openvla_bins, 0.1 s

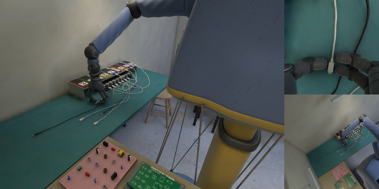R -321 57 1135, -5 87 49, 97 17 -19, 18, tips 0 -21 158, 15 19 160, -15 20 160. Base. Camera 629, 5 -87 -49

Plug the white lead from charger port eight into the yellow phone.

128 128 129 128 128 128 31 128 128 128 128 128 128 128 128 128 128 128 128
